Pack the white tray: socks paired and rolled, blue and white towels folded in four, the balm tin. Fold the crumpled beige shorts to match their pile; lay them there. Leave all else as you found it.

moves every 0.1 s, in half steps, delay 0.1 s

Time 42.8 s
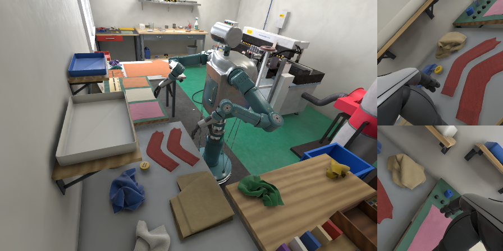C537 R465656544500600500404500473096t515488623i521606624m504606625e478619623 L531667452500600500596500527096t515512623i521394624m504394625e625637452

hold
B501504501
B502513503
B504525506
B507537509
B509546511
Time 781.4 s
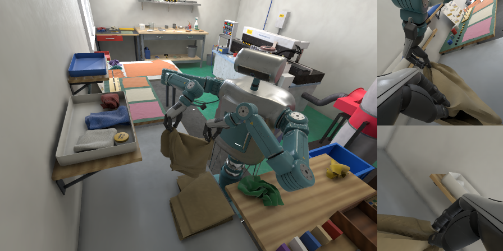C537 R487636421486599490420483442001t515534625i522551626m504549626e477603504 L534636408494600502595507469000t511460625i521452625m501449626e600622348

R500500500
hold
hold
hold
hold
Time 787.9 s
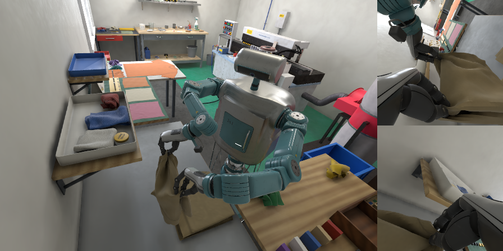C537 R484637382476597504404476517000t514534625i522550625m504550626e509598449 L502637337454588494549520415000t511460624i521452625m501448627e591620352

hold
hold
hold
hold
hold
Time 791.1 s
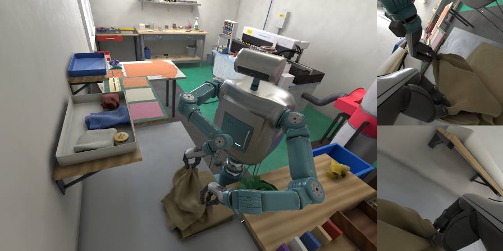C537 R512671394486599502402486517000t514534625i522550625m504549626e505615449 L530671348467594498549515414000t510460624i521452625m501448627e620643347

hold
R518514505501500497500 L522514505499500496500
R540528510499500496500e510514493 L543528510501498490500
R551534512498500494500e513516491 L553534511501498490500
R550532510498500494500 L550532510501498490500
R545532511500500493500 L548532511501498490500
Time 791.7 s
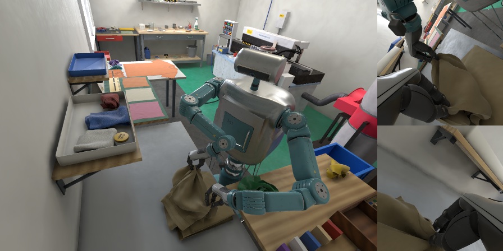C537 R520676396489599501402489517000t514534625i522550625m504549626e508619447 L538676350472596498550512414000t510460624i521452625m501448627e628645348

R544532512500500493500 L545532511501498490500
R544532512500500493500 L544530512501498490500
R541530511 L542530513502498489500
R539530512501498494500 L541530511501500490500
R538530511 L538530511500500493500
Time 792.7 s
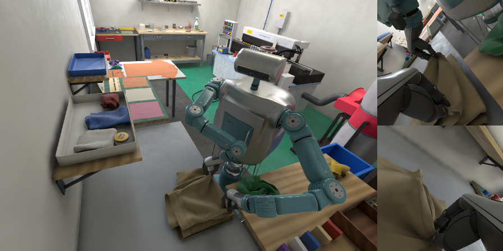C537 R540691401497600500402497518000t514534625i522550625m504549626e515630444 L558691355485599499552507415000t510460624i521452625m501448627e644646349

R529526512501498497500 L532524512501500494500
R529526512501500494500 L531526511501498494500
R527524511i497479489 L527524511501498494500
R517516508501500497500 L517514508
hold
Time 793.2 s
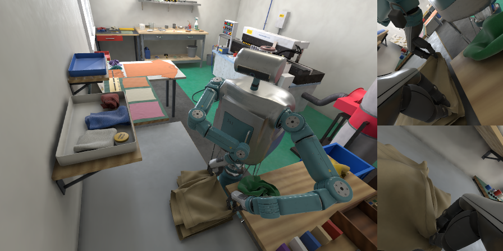C537 R548698404499600500402499518000t514534625i521550625m504549626e519635443 L566698358489599499553505415000t510459624i521452625m501448627e650645351

hold
Ri498478489
Ri498479489 L504502502t509467484i497521489
R498502501t504523491i499490495m501497496e496510505 L504502499t507478490i498511494m503506495
R494504502t502499498i500513501m500512500e494512506 L505504497t505502499i500490501m503490499
R494504502t501482500i500523501m500526500e494508506 L505504497t505520500i501476500m502480499
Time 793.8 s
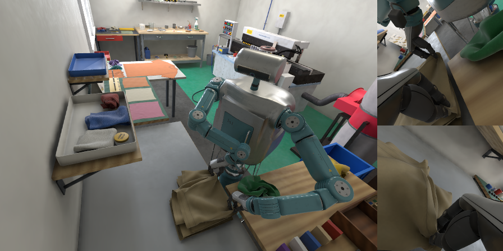C537 R548699404500600500402500518001t514535624i521552626m504552626e519637444 L567699358489599499553505415000t509459624i519451625m502446627e650645351

R494504502t501477500i500524500m500523500 L505504497502500499500t507523501i503478501m502484499
R493502500t500480501i500520499m501514499 L505502497t504520500i501481499m501486499
R493502500t500492500i500510499m500508499 L505502497t501508500i500492500
R491502501i500503499 L504502495t500501500i500498500m500497500
R491502501t500501500 L504500495
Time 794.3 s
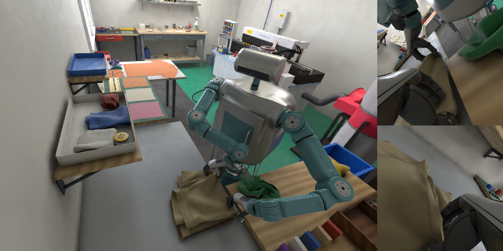C537 R546700405500600500402500517050t515513624i521580625m504578626e518637445 L568700357490599500553505415042t516482624i521425625m504425625e651645351

R491500501m500501500 L504500495
R491498501 L504500495
R491496501 L504498495
R489496502 L504496495
R491496504 L503496493
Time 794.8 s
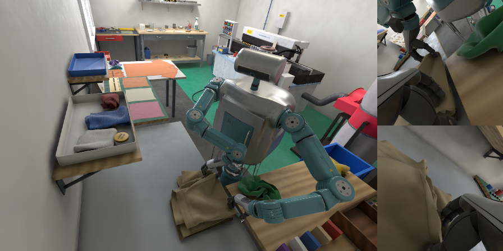C537 R544699405500600500402500517050t515514625i521579625m504580626e516637446 L569699355490600500553505415040t516481624i521426625m504425625e651644351

R492496503 L501494494
R493490500 L501488494
R494482502 L499482496
R496470501e491474497 L499472496
R496462501e491460494 L499462496
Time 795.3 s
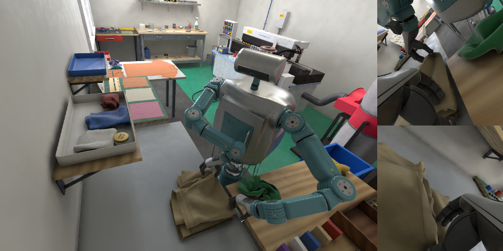C537 R542696406500600500402500517050t515514625i521579625m504580626e513634446 L569696354490599500553505415040t516481624i521426625m504425625e652643350

R496454501e491452494 L498452497
R498452501e492454496 L498452497
R498468501e496472498 L498468497
Re497488499
hold
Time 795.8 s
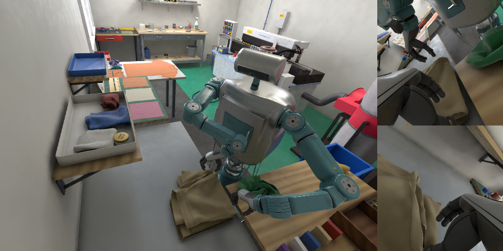C537 R541686406500600500402500517050t515514625i521579625m504580626e512625445 L569686353490599500553505415040t516481624i521426625m504425625e651640349

hold
hold
hold
R490490507500488500500 L499494498
R478480514500476500500e467488522 L497488495500498500500
R473476520500470500500 L494484492499498498500
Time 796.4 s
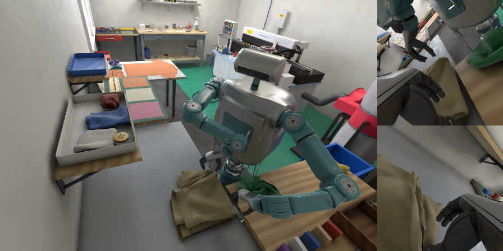C537 R540685406500600500401500512050t515514625i521579625m504580626e508623447 L569685353490599500553505415040t516481624i521426625m504425625e651640349

R474478522500470500500 L495482489501496497500
R473478520500472500500 L496480486501496497500
R473478520500472500500e463458531 L496478486501496497500
R472480523500470500500e466444532 L494476487501496497500
R472480523500470500500e465440538 L493472486499496498500
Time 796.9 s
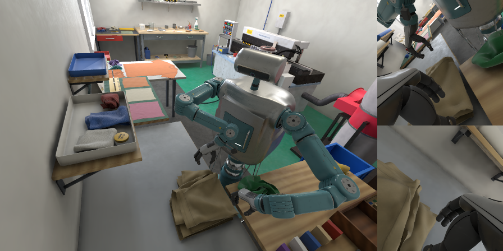C537 R532679412500600500401500484050t515514625i521579625m504580626e498614456 L568680349492600500556504417040t516481624i521426625m504425625e649638348

R471480522502472499500e467454541 L493472486501496497500
R469480523502472499500e468466545 L493470483501496497500
R468484524500472500500 L493472483501494497500
R468484524500472500500 L493470483501494497500
R468484524500470500500 L493468483501496497500
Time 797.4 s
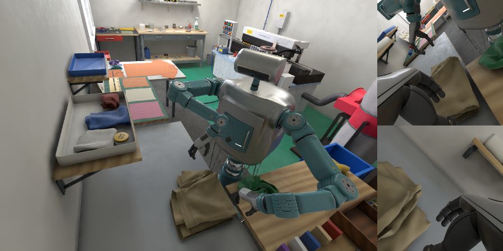C537 R524674418500600500409500459050t515514625i521579625m504580626e488605469 L566672345494600500560503420040t516481624i521426625m504425625e645637346

R468486524500466500500 L492470484501496497500
R466486525502464499500 L492472484499494498500
R464486526502466499500e470500585 L493472483498494497500
R466486528500466500500e475502589 L493472483499496496500
R466488528500464500500e481498591 L493474486501496497500
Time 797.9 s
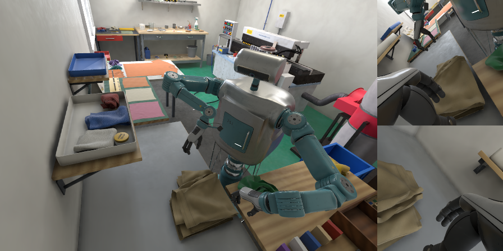C537 R515670425500600500426500433050t515514625i521579625m504580626e479602491 L564664340497600500563502423040t516481624i521426625m504425625e641634344

R464488526500464500500e486490595 L493476486501496497500
R464490529500466500500 L496476486501496497500
R462490530500466500500 L494478487501496497500
R461490528500466500500 L495480489499496498500
R461490528500464500500 L496484491
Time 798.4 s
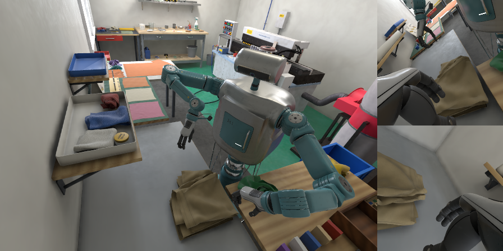C537 R506667432500600500452500412050t515514625i521579625m504580626e478602516 L563658337499600500566501425040t516481624i521426625m504425625e637632343

R463492527500466500500 L497486492500498500500
R476496518500480500500
L499498498
hold
R500500500500500500500
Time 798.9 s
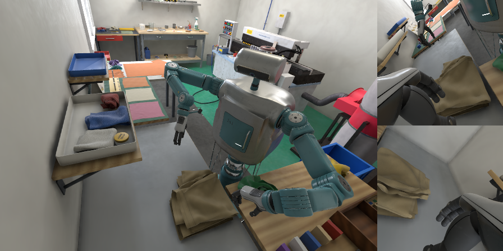C537 R499666437500600500469500405050t515514625i521579625m504580626e479603527 L562656336500600500567500426040t516481624i521426625m504425625e636631343

hold
R500500500
R500502500
R499512498494498502500
R499528498488496503500
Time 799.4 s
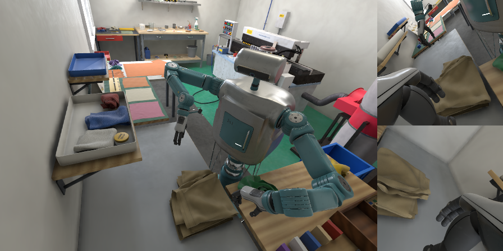C537 R499666437499600499469499405050t515514625i521579625m504580626e479604527 L562656335500600500567500426040t516481624i521426625m504425625e636631343

R497542499482494502500
R494548499478492503500
R494554499474492505500
R494558499473492506500
R493562497471490507500
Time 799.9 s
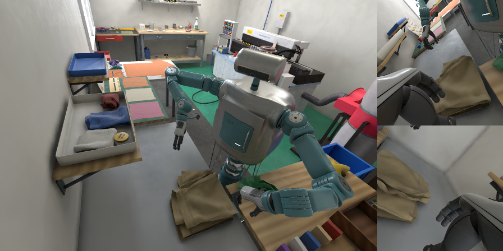C537 R498678436497598481476480405050t515514625i521579625m504580626e481617535 L562656336500600500567500426040t516481624i521426625m504425625e636631343

R493564497469490508500
R494564499471490507500
R494562499471490507500i500500501
R493556497473492506500e525564520
R496552498474492505500e526562514
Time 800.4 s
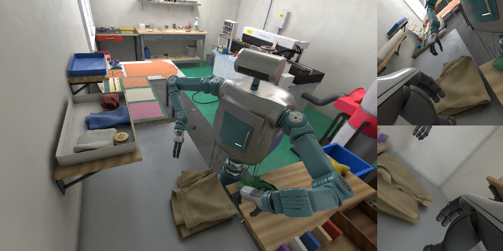C537 R496694434494589455486455412050t515514625i521579625m504580626e486634541 L562656336500600500567500426040t516481624i521426625m504425625e636631343

R498544497479492504500e528560513
R497538499484494505500e530554513
R498522501e520532508 L500498500
hold
hold
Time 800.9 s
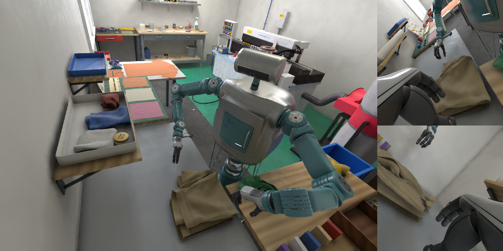C537 R496703433494582443492443418050t515514625i521579626m504580626e492645544 L562656336500600500567500426040t516481624i521426625m504425625e636631343

hold
R500500500 L500500500
hold
R503500498499496498500
R511502498499486498500
R518500498497480499500
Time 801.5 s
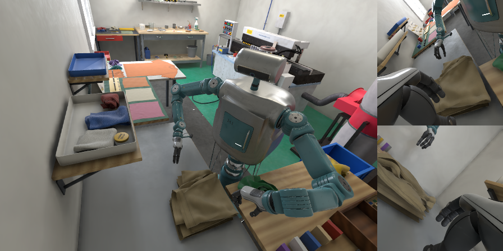C537 R497703433497582443495442418050t515514625i521579626m504580626e492646544 L562656335500600500567500426040t516481624i521426625m504425625e636631343

R518502498500480500500e508514502
R515506497503482501500e482486483
R516504495500480500500
R517500496500480500500e455448458
R521500496499478498500e455444446
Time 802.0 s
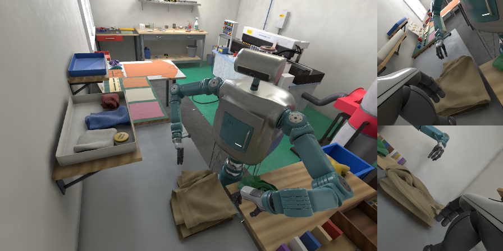C537 R502704432507582443510442419050t515514625i521579626m504580626e488641539 L562656335500600500567500426040t516481624i521426625m504425625e636631343

R519502497499480498500e452434431
R516504499502480499500e454426416
R510504501503482501500e464432416
R504502502e480456448
R499502503
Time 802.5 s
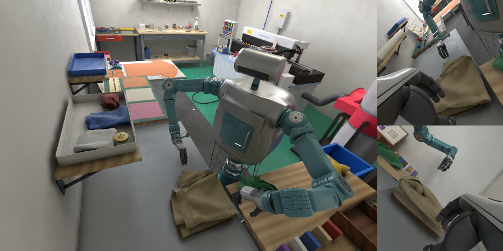C537 R506704431516581444522442422050t515514625i521579626m504580626e478625521 L562656335500600500567500426040t516481624i521426625m504425625e636631343

hold
hold
B498501500
B490504500
B479508500
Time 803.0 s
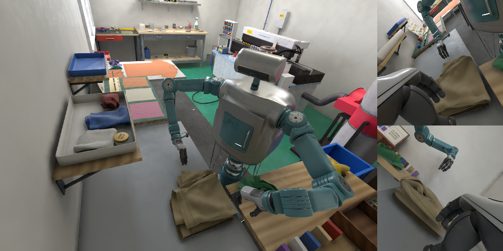C537 R506705432516582445522442421050t515514625i521579626m504580626e478625521 L563656336500600500567500426040t516481624i521426625m504425625e636631343

R504498502501500502500 B475510500
B482507500
hold
hold
hold
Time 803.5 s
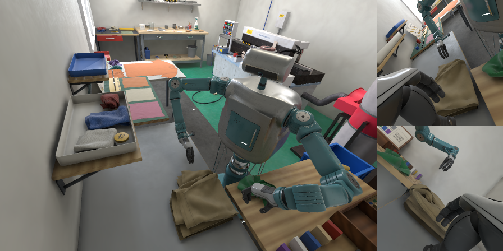C537 R515705435516582445523443421050t515514625i521579626m504580626e487625524 L571656339500600500567500426040t516481624i521426625m504425625e645631346

R503498501
hold
hold
hold
hold
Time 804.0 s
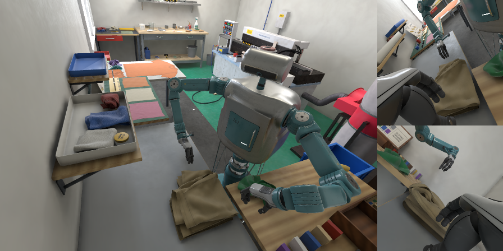C537 R515704435516582445523443421050t515514625i521579626m504580626e487625524 L571656339500600500567500426040t516481624i521426625m504425625e645631346

hold
hold
R503482491506512501500t500497500i500503500m500502500 L499506503t499502500i500498500m500498500
R508462483512520499500t500496500i500504500m500504500e512510547 L499512506
R512458485512520499500e511510543 L499512506501500502500
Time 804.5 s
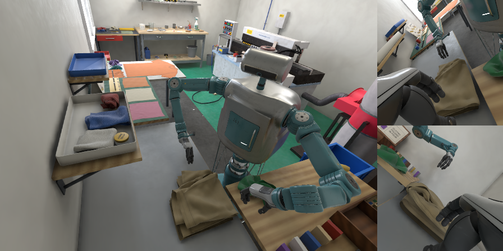C537 R515701433512584448516446417054t515512625i521581626m504581625e488626529 L571657339500600500567500426043t515482624i521425625m504424625e645632347

R516462487509516499500e502492513 L499514506t500501500
R516466485509516499500e492472484 L497516507
R516466480512520499500e487458458 L498518508501502502500
R518466481514524500500e485450445 L498522511
R520468480516524499500e489456440 L498524511503500501500
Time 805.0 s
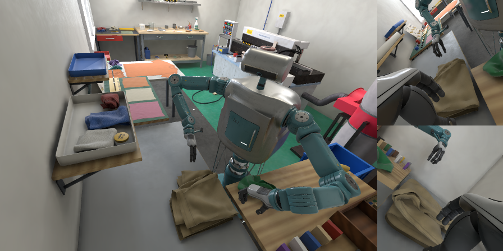C537 R519691429504589455501455411057t515511625i521583626m504583625e486619524 L571661341498600501566502425044t515483624i521424625m504424625e646634347

R520472480516524499500e492464441 L498526511503500501500
R522474478516524499500e496478440 L496528512
R523476477514524500500e500488435 L496528512501502502500
R524480475514524500500e502496431 L497528514502502503500
R524486475514524500500e506504429 L497530514
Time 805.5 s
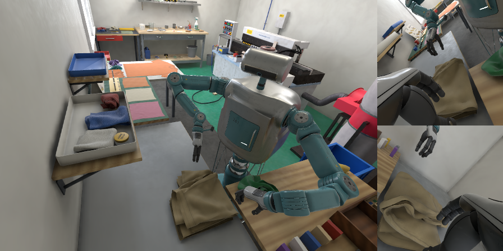C537 R525685423496595468480468407057t515511625i521583626m504583625e485613507 L570669345497600503566504425044t515483624i521424625m504424625e648637348

R527490475514524500500 L496530512504500502500
R527494475513524498500 L494530513
R527496472512522497500 L496530515
R529500471509522496500 L497530514501502502500
R530500473507522496500 L497530514
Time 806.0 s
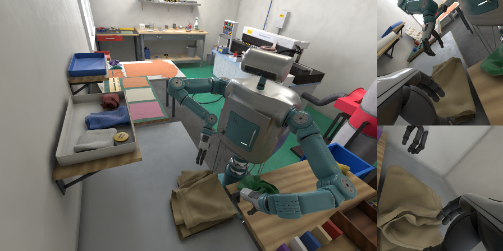C537 R532683417492598481460479411057t515511625i521583626m504583625e489614487 L568677349496600505565507424044t515483624i521424625m504424625e649641350

R533502473507520496500e529506431 L496528512502500503500
R535502470508520494500e533504430 L496526512
R537502469508522494500e535510434 L498526511501500502500
R539506469508522494500e537516437 L498526511503502501500
R542508470507520496500e541520439 L496522512
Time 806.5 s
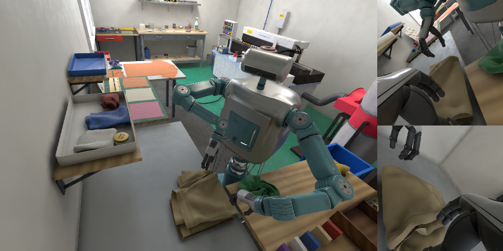C537 R542684410494599489442488419057t515511625i521583626m504583625e498616469 L568684352494600507565509424044t515483624i521424625m504424625e649644351

R541510468507520496500e546522443 L498520511501500502500
R544512469507520496500e548522446 L498518508501500502500
R546516467507520496500e549536451 L497516507
R541516471507518496500e543550464 L497514507501500502500
R522510483e525536483
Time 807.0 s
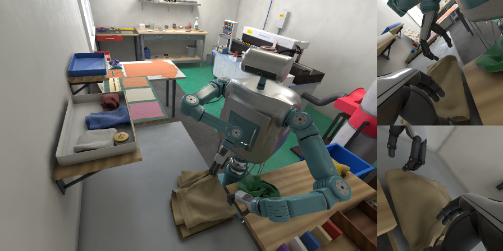C537 R553688402497600497428496431057t515511625i521583626m504583625e511625456 L567689354493599508564510424044t515483624i521424625m504424625e649646352

hold
R501500502500500500500
R498500501
hold
R498504501 L500504500
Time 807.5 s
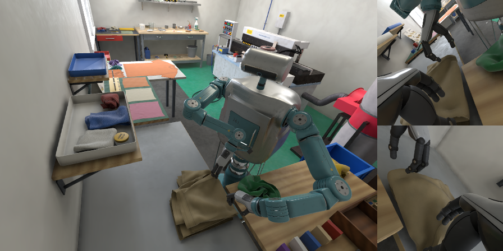C537 R554688401497600498427497432057t515511625i521583626m504583625e512627456 L567689354493599508564511424044t515483624i521424625m504424625e650646352

R499514506497502502500e501526504 L500514500
R499528510496504505500e502548511 L500526500
R499538513496504505500e504558514 L500534500
R498544516494504506500e505554516 L500540500
R497546517494504506500e507550514 L500544500
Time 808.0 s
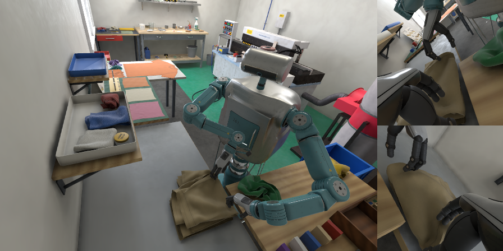C537 R553696404494600495425492434057t515511625i521583626m504583625e512638458 L567696354493599508564511424044t515483624i521424625m504424625e649649353

R498544516494504506500e507546514 L500540500
R499538513494504506500e508544516 L500536500
R499528510 L500526500
R500516507 L501514502
R499508503
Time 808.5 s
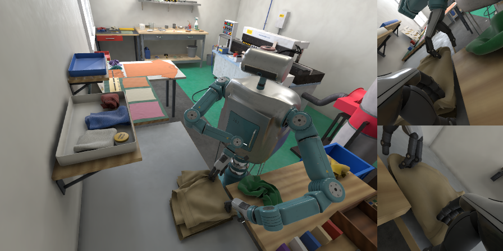C537 R553704406490599491424486436058t515511625i521584626m504584625e514646461 L567703354493599508564511424044t515483624i521424625m504424625e648651354

R498506501500500500500m500499500
Ri500500499 Lm500500501
Rm500499500
Rt500504500i500497500m500496500 Lt500496500i500504500m500503500
R497504499503502498500t500505500i500494500m499495500 L498502501499500498500t500495500i500505500m500505500
R494502499 L495502503t500495500i500505500m500505500
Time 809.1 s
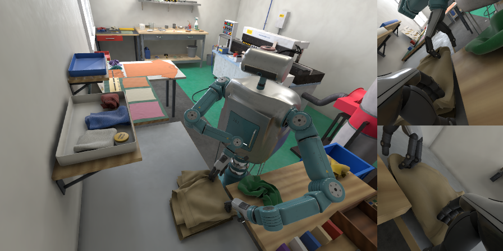C537 R553704406489599490425485436056t515512625i521583625m505583625e514646461 L567704354493599508564511424041t515481624i521426625m504425625e648651354

R493502497t500504500i500495500m499495500 L494500506t500495500i500505500m500505500
R493502497502500496500t500504500i500495501 L496500505498500497500t500496500i500505500m500505500
R493502497t500504500m500496501 L496500505t500496500i500505500m500505500
R493502497503500498500t500504500i500495500m500496501 L495500503t500496500i500505500m500505500
R493504497503500498500t500504500i500493500m500496501 L495502503499500498500t500495500i500506500m500505500
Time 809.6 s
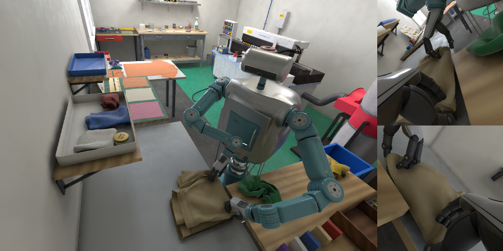C537 R552703405490599491424487436043t515518625i521576626m504577625e513646462 L565703356494600507564509424027t515474625i521433626m504433625e647652354

R493504497t500504500i500493499m500495500 L496502505t500495500i500506500m500504500
R493502497503500498500t500504500i500493500m500495500 L496500505497500499500t500495500i500506500m500504500
R495504496t500504500i500493500m499496501 L496500505t500495500i500506500m500504501
R495504496502502496500t500505500i500494500m499496501 L496500505499500498500t500495500i500507500m500504501
R493502497t500505499i500492499m499496500 L495502503499500498500t500495500i500507499m500505500
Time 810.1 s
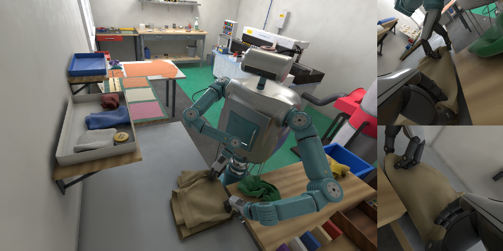C537 R550703404491599492424488436031t516523625i521568626m504570625e513645462 L564703357495600506564508424013t515468625i521441626m504439625e647652354

R493504497503500498500t500505500i500492499m500495500 L497502502499500498500t500494500i500508499m500506500
R493504497503500498500t500505500i500493499m500495500 L498502501499500498500t500494500i500507499m500506500
R493504497i500494500 L500502500t500494499i499506499m500506499
R493504497502500496500t499506499i500494499m500496500 L500502500497500499500t500493499i499507498m500506499
Rt499507499i500493499m500495500 Li499503499m500506499
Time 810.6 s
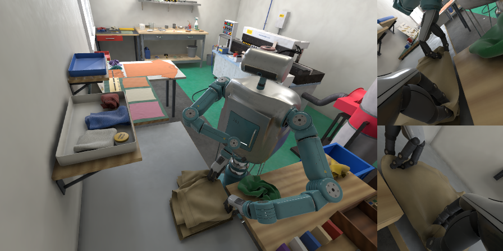C537 R549703403493600494424490436020t516528625i521561626m504564625e512645463 L564703358496600505564506424001t515463625i521447626m504446626e646652354

R497504499503500498500i500493499 L499500498499500498500t500496499m500505500
R497504499503500498500t500501499m500495500 Lt500494498i500504499
Ri500493499m500495500 L499500498t501481494i499512496m500505497
R498504501i499493499m500495500 L500498500t503469487i498520491m501509494
Ri499493499m500495500 Lt504462482i497524488m501511493
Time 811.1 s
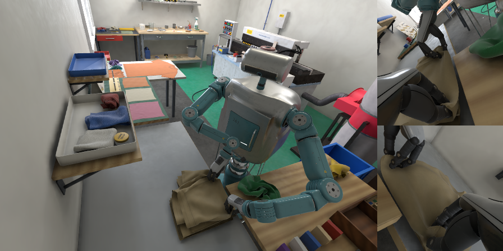C537 R548703402494600495424492436015t516527625i522555626m504559626e511644463 L564703358497600504564505423000t515463626i522448626m504449626e646651354

R501502502t499502500i500493499m500494500 L501498497
R499500503t500504499i500495498m500499499
Rt501518496i499489496m500494497
Rt502530490i497483492m500491495 L500500500i497525488
Rt503535486i497481490m500489495
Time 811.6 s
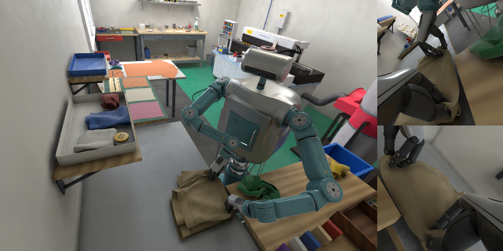C537 R548702402494600495424492436006t516530624i521547625m504554625e511644463 L564702357496600504564505424000t516462625i521448626m505449626e646651354

Ri497480489m501490495
Rt503532486
Rt503532486m501491496
hold
hold
Rt503532486i497478488m500491495
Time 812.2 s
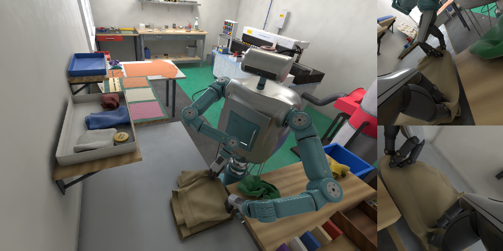C537 R548702403494600495424492436002t516533624i521548625m505551624e511644463 L564702358496600504564505424000t516462626i522448626m505449626e646651354

hold
R497500499502502499500 L499496498500498500500
R492492498502504499500m500490495 L494490499499496503500
R485484496500506500500 L491482497499494503500
R479478494500506500500 L487478494499494503500
R476474492500506500500t503533486 L481474493499494503500
R473470492500506500500e487476502 L478472493499494503500
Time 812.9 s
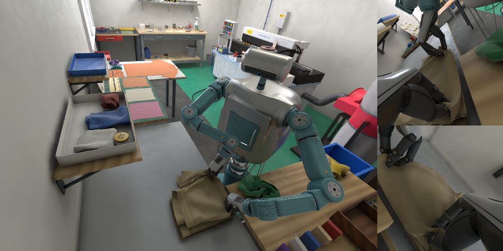C537 R546699402495600496421493439001t516533624i522548625m504550624e510643463 L562699357495600503567506426000t516462626i522448626m505449626e646650354

R468466492500508500500e486472500 L476468492498490504500
R465462490500508500500 L470464491499486506500
R461458488500508500500 L463458488499482506500
R454454485500510500500 L458454487499482506500
R451452484501510502500 L454452485497482507500
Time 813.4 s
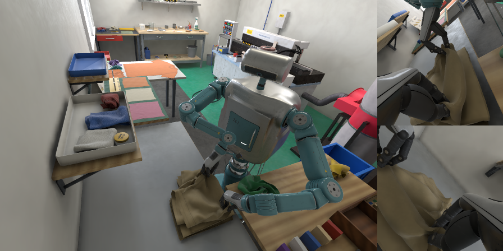C537 R536688399495600496417493445001t516533624i522549625m504550624e505635465 L553688354490600502575508435000t516462626i522448626m505449626e642648352

R450450483501510502500 L454452485497482507500
R461462488500508500500 L463460488499484506500
R479480494
L496496498
hold
